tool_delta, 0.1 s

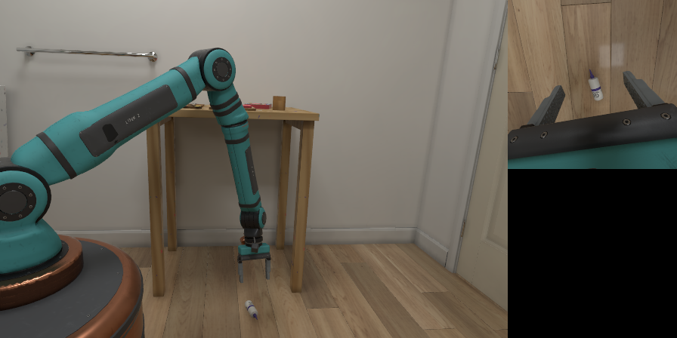R 26 672 1087, 6 97 -22, -96 0 -28, 92. Camera 869, 1 23 97, 100 -3 0

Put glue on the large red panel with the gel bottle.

R450493546502503496500
